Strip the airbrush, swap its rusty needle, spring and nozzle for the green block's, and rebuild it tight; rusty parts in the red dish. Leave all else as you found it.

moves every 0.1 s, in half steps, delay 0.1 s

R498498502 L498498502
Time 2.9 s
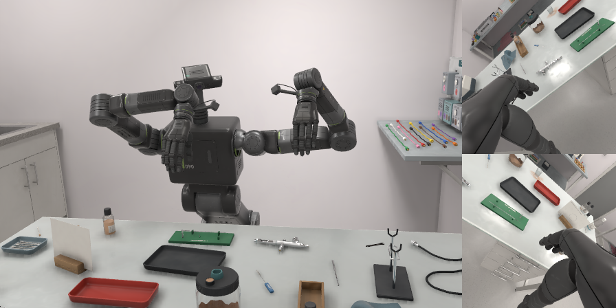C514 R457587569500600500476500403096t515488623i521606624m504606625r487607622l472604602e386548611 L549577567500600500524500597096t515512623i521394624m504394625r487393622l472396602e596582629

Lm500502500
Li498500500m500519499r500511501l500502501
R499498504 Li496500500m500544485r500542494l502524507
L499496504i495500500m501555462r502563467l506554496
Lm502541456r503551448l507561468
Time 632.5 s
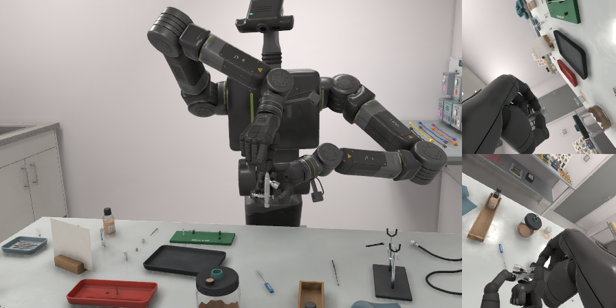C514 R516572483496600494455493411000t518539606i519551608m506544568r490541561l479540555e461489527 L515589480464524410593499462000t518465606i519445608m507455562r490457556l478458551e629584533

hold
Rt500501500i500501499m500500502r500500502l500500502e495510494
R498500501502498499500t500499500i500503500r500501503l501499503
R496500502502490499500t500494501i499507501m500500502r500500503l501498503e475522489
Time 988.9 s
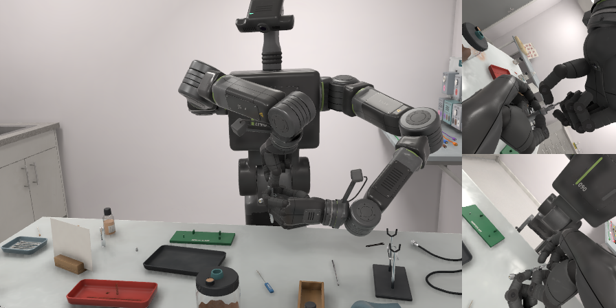C514 R519579482497599510487490599003t518533607i518560608m506543574r490540566l478539560e480521511 L516583483429479567569498572000t518464606i519445608m507455562r489457555l477458551e617557513

R499498503499510498500t500499500i501495500
R499498503500522500500t500497500i501495500
R499498503500536500500t500499499i500499499e465516496
R498498501501552502500t500502498i500498498m500500499r500500499l501500499
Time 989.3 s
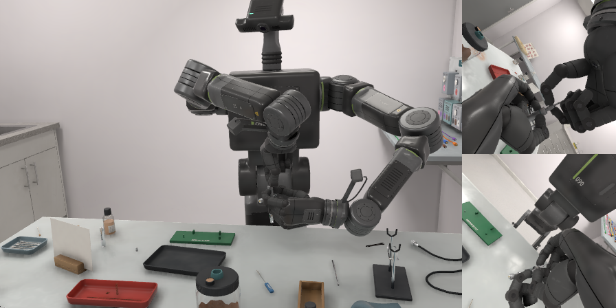C514 R519579482500600509495491599000t518534607i519554609m506543574r490540566l478539560e477521511 L516583483429479567569498572000t518464606i519445608m507455562r489457555l477458551e617557513

R496500500501564502500t500503498m500500497r500500497l501500497e434524499
R496498500501572502500t500503499i500498499e422526502
R496498502498572501500i500497499m500500497r500500497l500500497e416522507
R498498501499574503500m500500497r500500497l500500498e414524514
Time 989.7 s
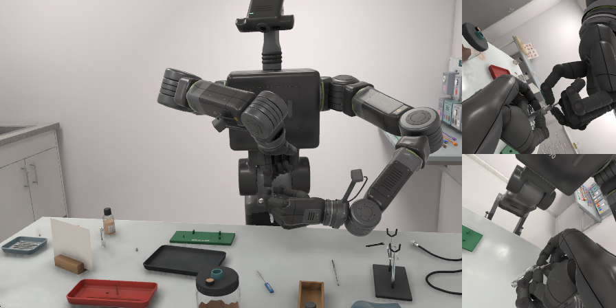C514 R519579481502600509537491593000t518535606i519554608m506543572r491540563l479539557e464525510 L516583483429479567569498572000t518464606i519445608m507455562r489457555l477458551e617557513

R498496501501572502500t501503499i501496498m500500497l500500498
R498498501500572500500m500500497r500500497l501501498
R498498501498572501500t501504498m500500497l501501498e426484531
R497498499499572503500t500505498i501495497m500500497r499501497l500501498
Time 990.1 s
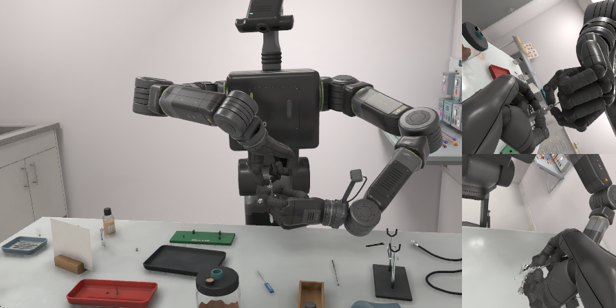C514 R519579481504600507579492561000t518535606i519554608m507544568r491540560l479539555e446528514 L516583483429479567569498572000t518464606i519445608m507455562r489457555l477458551e617557513

R497498499501572502500m500500497l500501498
R498498501501574502500t500504499e449468533
R496498502499574503500m500501498r500501499l500501499
R496498502499572503500e472438536
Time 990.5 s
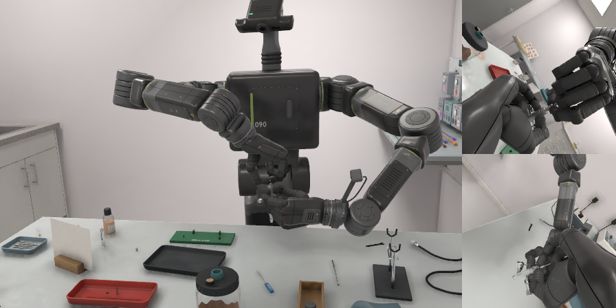C514 R519579480506600505599494514000t517536606i519554608m507544565r490541557l479541552e434523521 L516583483429479567569498572000t518464606i519445608m507455562r489457555l477458551e617557513

R496500502499574503500
R498498501499574503500m500501499r500501499l500501499e517400534
R499498503499568503500
R499498503500554500500
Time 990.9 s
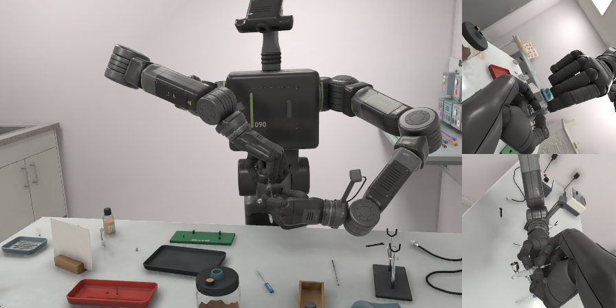C514 R518579480505600501593496462000t517536606i519554608m507545563r490542557l478542552e432507528 L516583483429479567569498572000t518464606i519445608m507455562r489457555l477458551e617557513

R499498503500538500500
R498498501501528502500
R498498501501526502500
R497498503501526502500e556456517
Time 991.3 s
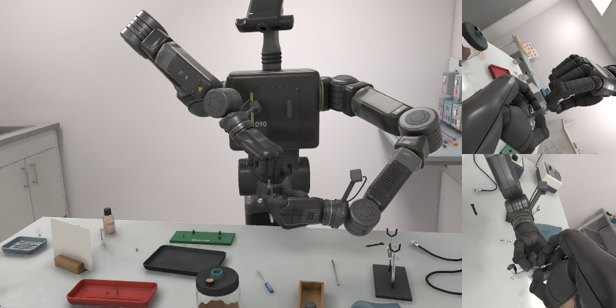C514 R518579480505600500577496436000t517536606i519554608m507545563r490542556l478542551e444489533 L516583483429479567569498572000t518464606i519445608m507455562r489457555l477458551e617557513

R497498503501526502500e531476510
R497500503500530500500e518488505
R497498503500532500500e506498499
R499498503500534500500e490510493
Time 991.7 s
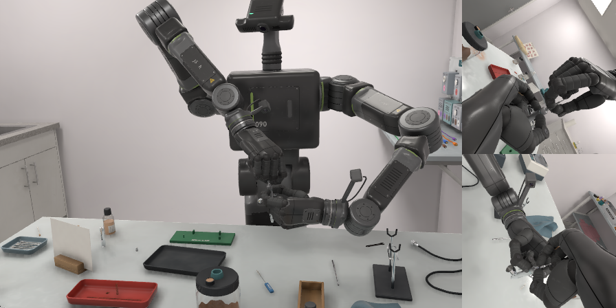C514 R518579480504600499563497423000t517536606i519554608m507545563r490542556l478542551e453482536 L516583483429479567569498572000t518464606i519445608m507455562r489457555l477458551e617557513

R499498503500536500500e480522485
R499500503499548503500e481532478
R497498503499562503500e489538470
R497498503501560502500t502504498r500501500e497538469
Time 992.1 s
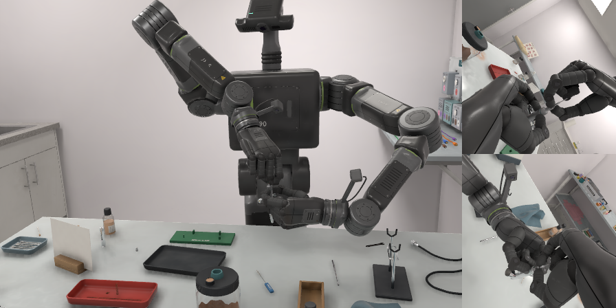C514 R517579480502600498540497408000t517536606i519554608m507545563r490542556l478542551e450485534 L516583483429479567569498572000t518464606i519445608m507455562r489457555l477458551e617557513

R499496503500550500500i500495498e502534471
R499498503500530500500
hold
hold
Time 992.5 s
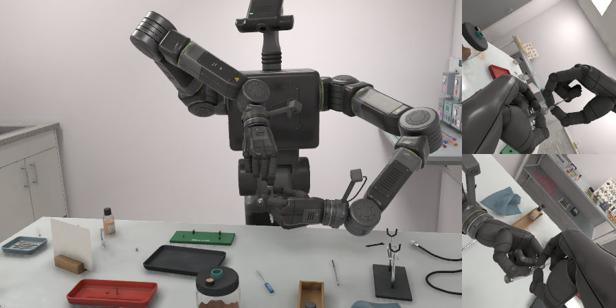C514 R517579480501600497506497400000t517536606i519553608m507545563r490543556l478542551e450491529 L516583483429479567569498572000t518464606i519445608m507455562r489457555l477458551e617557513

R499498503502498504500t501503499i501496498
R499498503502494504500t500501499i500499499
R498498501501480502500t500499500i500501500
R498500501502464499500t500499500
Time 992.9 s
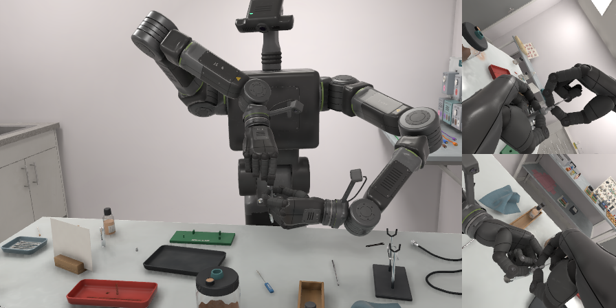C514 R517579480500600498507498400000t517535606i519553608m507545563r490543556l478542551e450491529 L516583483429479567569498572000t518464606i519445608m507455562r489457555l477458551e617557513

R498500501501444497500t500498500i500502500e435540500
R498498501501426497500t500497500i499502500e425552503
R498498501501424497500t500494501i499506499m500500501r500500501l500499501
R501498502500430496500t500497500i499508499m500499505r500497503l500498503
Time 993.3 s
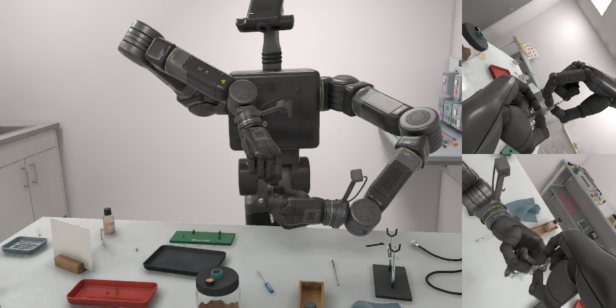C514 R517579480501600500543499410003t517533606i519556608m507545563r490543556l478542551e439498529 L516583483429479567569498572000t518464606i519445608m507455562r489457555l477458551e617557513

R504496500500434496500t501500500i499506500m500498507r500498506l501497504e456560493
R504496500500436496500m500498508r500500504l500499504e451594484
R503498501500434496500t500501500m500500506r500500503l500500502e460614478
R501500502501428497500i500499500m500500504r500500502l500500502e476620476
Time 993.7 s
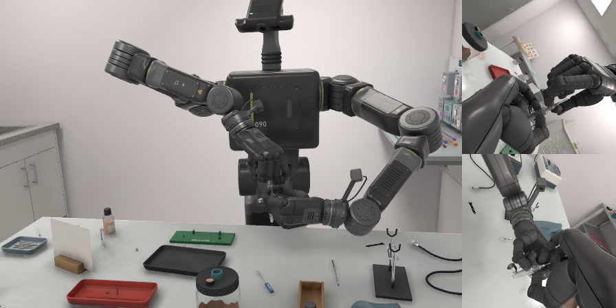C514 R518579480503600502580498440007t518531606i518563608m507543569r490541561l478540555e430510528 L516583483429479567569498572000t518464606i519445608m507455562r489457555l477458551e617557513

R501500502501418497500e502610471
R502498504500418496500m500500502r500500502l500500502
R504498505500428496500r500500502
R504496505498446496500l501500502
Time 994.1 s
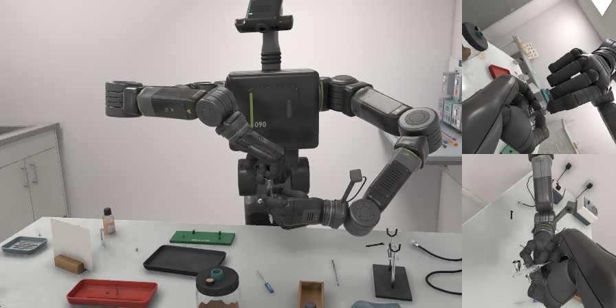C514 R518579480504600505599496489007t517531606i518563608m507543573r490541563l478540557e429531523 L516583483429479567569498572000t518464606i519445608m507455562r489457555l477458551e617557513

R503498503499472498500r500500502
hold
Rr500499501l500499501
hold
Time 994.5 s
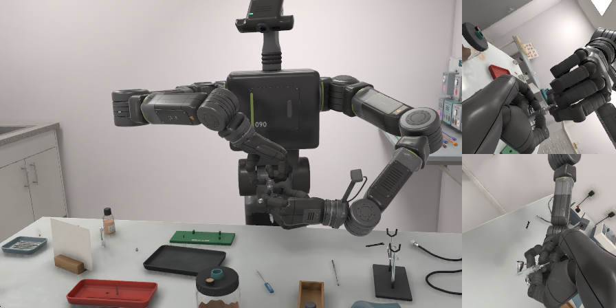C514 R519579480505600506599494514007t517531606i518563608m507543574r490541566l479540559e433535520 L516583483429479567569498572000t518464606i519445608m507455562r489457555l477458551e617557513

hold
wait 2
R503498501
hold
hold
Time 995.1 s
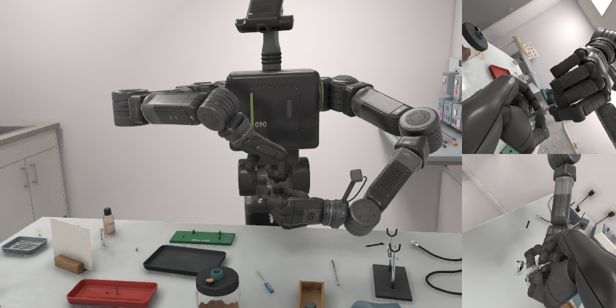C514 R519579480505600506599495514007t517531606i518563608m507543574r490540566l479539560e433535520 L516583483429479567569498572000t518464606i519445608m507455562r489457555l477458551e617557513

hold
R499498503500502500500t500505500i500495500
R500498504501504502500
R500498504501506502500i500495500
R499498503498510501500t500502500i500495500
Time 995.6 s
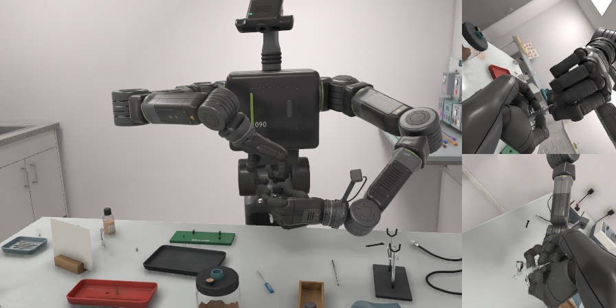C514 R519579480504600506599495512001t517535606i518558608m507543574r490540566l479539560e433535520 L516583483429479567569498572000t518464606i519445608m507455562r489457555l477458551e617557513

R498498501498522501500t500497500i500495500
R499498503498532501500i501495500e481482513
R499498503499544503500t500500499i500498499
R498496501499550503500t501505498i501497497m500500497r500501498l500501498
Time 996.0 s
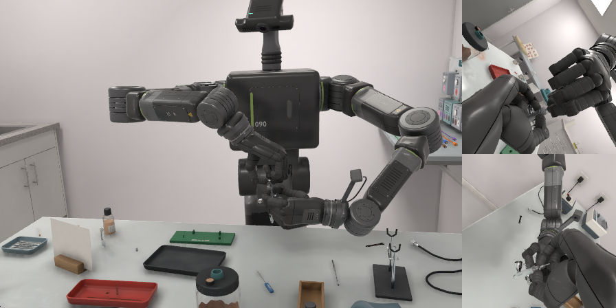C514 R518579480504600504600496494001t517533606i519554609m507543574r490540566l479539560e430533521 L516583483429479567569498572000t518464606i519445608m507455562r489457555l477458551e617557513

R497498503499554503500t501508496i501494495r500500497l501500497
R499496503499554503500m500500497l501501497e487452519
R499496503499556503500t501507497i502493496m500500497r500500497l501501497
R499498503499556503500m500500497r500500497 Lt501481489
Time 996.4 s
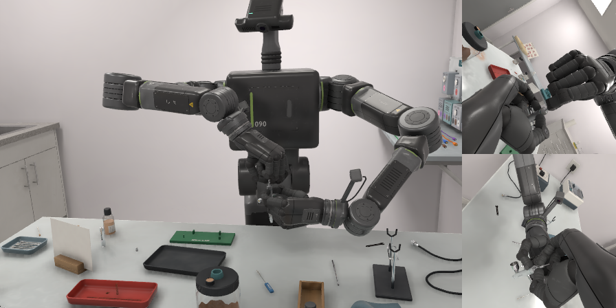C514 R518579480503600502590498457000t517536605i519554607m507544571r491540563l479539557e426525525 L516583483429479567569498572000t518464606i519445608m507455562r489457555l477458551e617557513

R499496503498554501500m500500497l500500498
R499498503499554503500i500492496m500500497r499500497l500500498
R499498503499554503500m500500497l500500498
R499498503499556503500
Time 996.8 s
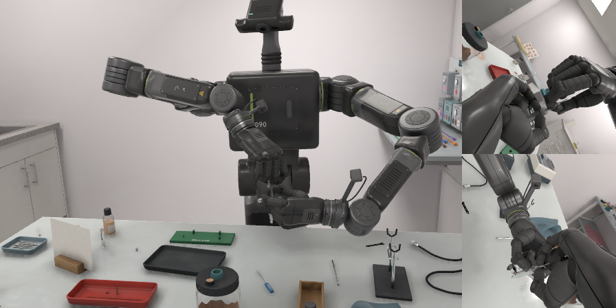C514 R518579480502600500568499426000t516536605i520554608m507544567r490540560l479540554e428516527 L516583483429479567569498572000t518464606i519445608m507455562r489457555l477458551e617557513

R499498503499556503500m500500497r500501498l500501498e530476489
R500498504499554503500
R500498504499546503500
R502498504501536502500i501493496m500501498r500501499l500501499
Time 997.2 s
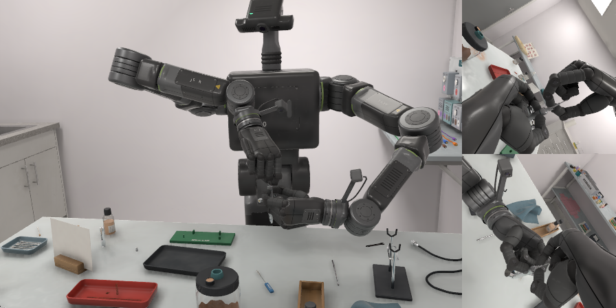C514 R517579480500600499535499406000t516536605i519553608m507544564r490541557l478541552e433511525 L516583483429479567569498572000t518464606i519445608m507455562r489457555l477458551e617557513

R501498502500520500500t503505498i501494497r500501499
R501498502500508500500i501495497
R499498503t503504499i501496498r500501499
Rt502502499i500498498m500500501
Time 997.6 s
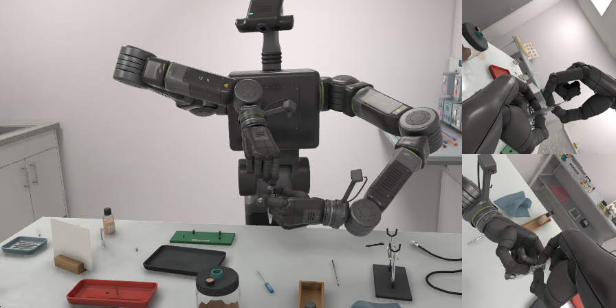C514 R517579480500600499523499403000t517536606i519553608m507545562r490542557l478542551e437510524 L516583483429479567569498572000t517464606i519445608m507455562r489457555l477458551e617557513

Ri500498499m500500502r500501500l501500501
Rt501502499i500499499m500500501r500500501l500500501
Rt500501500i500499500m500500499r500499500l500499500
Rt500499500i500501500l500500499
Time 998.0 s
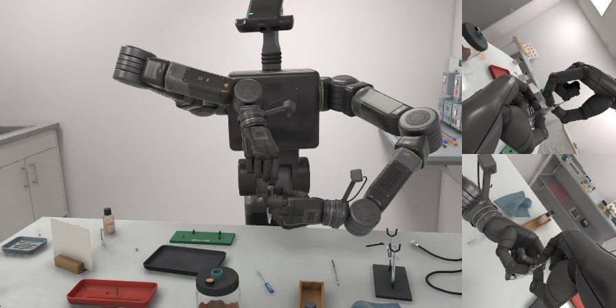C514 R517579480500600499523500403000t517536606i519553608m507545564r490542557l478542552e437510524 L516583483429479567569498572000t517464606i519445608m507455562r489457555l477458551e617557513

Rt500498500i500501500r500500499
Rt500497500i500502500
Rt500497501i500503500
Rt500494501i499509500m500499503r500499502l500499501
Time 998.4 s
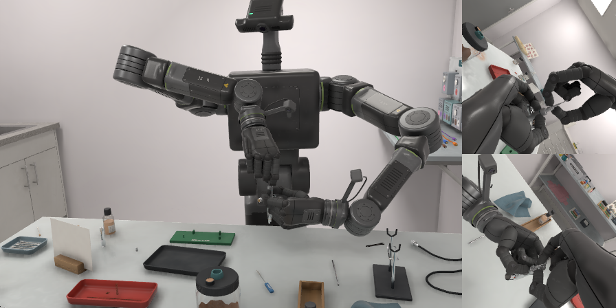C514 R517579480500600499523500403001t517534606i519555608m507545562r490542556l478542551e437510524 L516583483429479567569498572000t517464606i519445608m507455562r489457555l477458551e617557513

Rt500496500m500499506r500499504l500499503
Rt500499500l501498506
Rm500500506r500499506
Rm499500506l500499502
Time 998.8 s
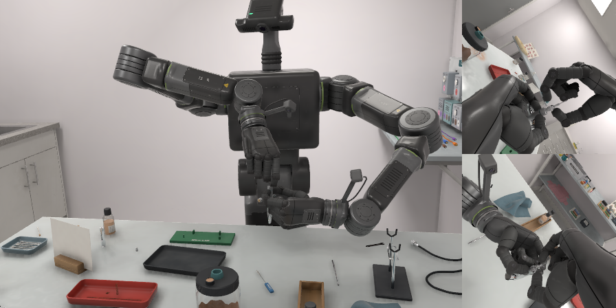C514 R517579480500600499523500403008t517530606i518563608m507543568r490541560l478540555e437510524 L516583483429479567569498572000t517464606i519445608m507455562r489457555l477458551e617557513

Rr500500504l500500502
Rm500500503r500500502
Rr500500502
Rl500500502
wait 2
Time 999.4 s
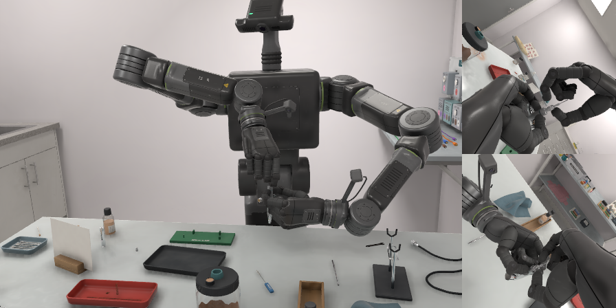C514 R517579480500600499523500403008t517530607i518564608m507543574r491540566l478540559e437510524 L516583483429479567569498572000t517464606i519445608m507455562r489457555l477458551e617557513

R502498504496498502500i500499500
R504498505495494504500
R504496505497482503500e497494503
R502496504498466501500
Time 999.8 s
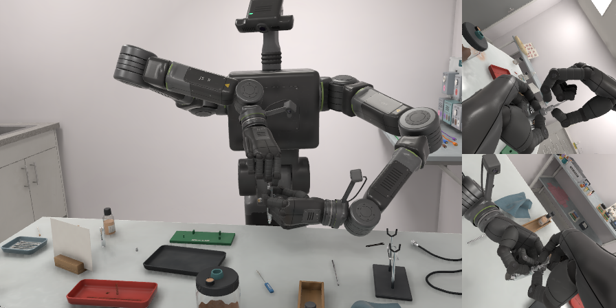C514 R518579480498600497526498403008t517530607i518563608m507543574r491540566l478540559e437510523 L516583483429479567569498572000t517464606i519445608m507455562r489457555l477458551e617557513

R501498502502444499500
R499502503504426498500
R500498500504420498500
R502496499503424497500
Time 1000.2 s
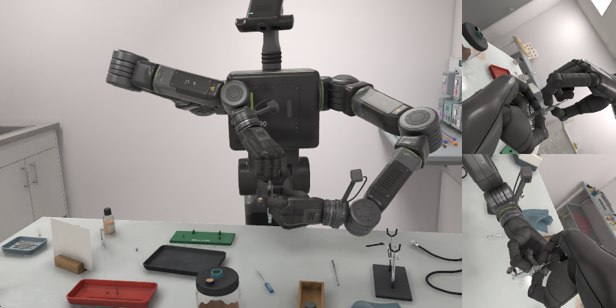C514 R518579481499600498564499423008t517530607i518563608m507543574r491540566l478540559e431512526 L516583483429479567569498572000t517464606i519445608m507455562r489457555l477458551e617557513

R504496500503426497500
R503498501501432497500e490570487
R502500504501440497500
R500500504502462499500
